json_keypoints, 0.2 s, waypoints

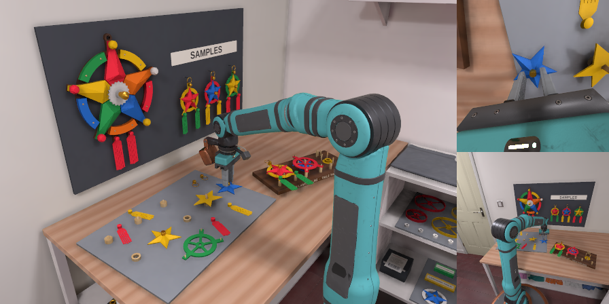R 533 -313 39, 0 0 -100, 9 100 0, 29. Camera 85 719 708, 36 -82 -44, -92 -39 -1
{"arm": {"points": [533.0, -312.8, 158.8, 531.0, -337.0, 38.8, 535.6, -288.1, 38.9]}}

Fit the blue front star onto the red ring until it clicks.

{"arm": {"points": [532.8, -312.8, 155.1, 531.0, -337.1, 35.1, 535.5, -288.1, 35.1]}}
